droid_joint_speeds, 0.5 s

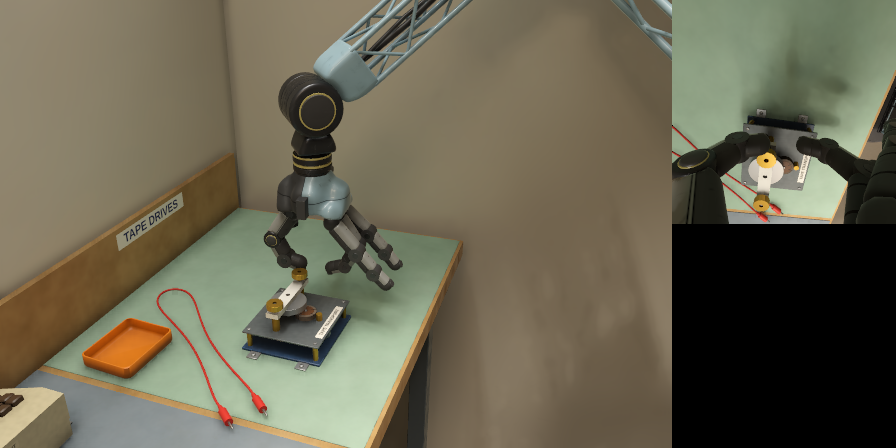R joints 45 54 55 105 -56 53 -147, 708 -73 79, 0 0 -100, -100 -6 0, 31, tips 0 -29 158, 30 124 157, 0 25 160, -30 122 160. Torso joints 549. Camera 361 792 610, 31 -85 -43, -94 -33 -2

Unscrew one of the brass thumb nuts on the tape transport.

[-0.10, -0.01, 0.02, 0.03, -0.01, 0.00, 0.14, 0.79, 0.000, 0.000, 0.000, 0.000, 0.000, 0.000, 0.000, 0.000, 0.000, 0.000, 0.000, 0.000, -0.002]
